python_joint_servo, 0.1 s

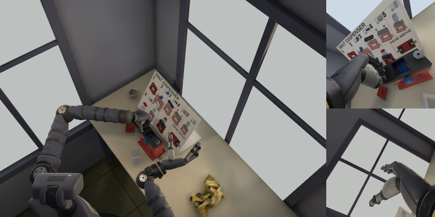R joints 139 51 -105 126 -152 85 7, 544 -202 553, 89 39 23, 40 -92 0, 96, tips 15 -12 123, 21 106 124, 4 106 125, -13 107 122, -28 104 102. L joints 95 37 -87 95 65 -75 56, 623 134 173, -1 1 -100, -100 9 1, 18, tips 15 -31 124, 24 -64 125, 6 -63 125, -10 -40 59, -21 -40 53. Torso joints 666. Base. Camera 68 -523 1686, 40 36 -84, 67 -74 0
right.servo_j([2.427, 0.897, -1.835, 2.204, -2.655, 1.487, 0.114])
right.gripper.move(0.096)
right.move_thumb(0.015, -0.012, 0.123)
right.move_index(0.021, 0.106, 0.124)
right.move_middle(0.004, 0.106, 0.125)
right.move_ring(-0.013, 0.107, 0.122)
right.move_little(-0.028, 0.104, 0.102)
left.servo_j([1.667, 0.648, -1.511, 1.663, 1.135, -1.306, 0.970])
left.gripper.move(0.018)
left.move_thumb(0.015, -0.031, 0.124)
left.move_index(0.024, -0.064, 0.125)
left.move_middle(0.006, -0.063, 0.125)
left.move_ring(-0.010, -0.040, 0.059)
left.move_little(-0.021, -0.040, 0.053)
torso.move(0.666)
base.move(0.000, 0.000, 0.000)

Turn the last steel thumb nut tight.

right.servo_j([2.440, 0.895, -1.825, 2.186, -2.635, 1.477, 0.097])
left.servo_j([1.661, 0.707, -1.483, 1.600, 1.390, -1.118, 0.422])
left.gripper.move(0.003)
left.move_thumb(0.017, -0.043, 0.120)
left.move_index(0.023, -0.058, 0.123)
left.move_middle(0.006, -0.058, 0.123)
left.move_ring(-0.010, -0.041, 0.058)
left.move_little(-0.021, -0.041, 0.051)
torso.move(0.656)
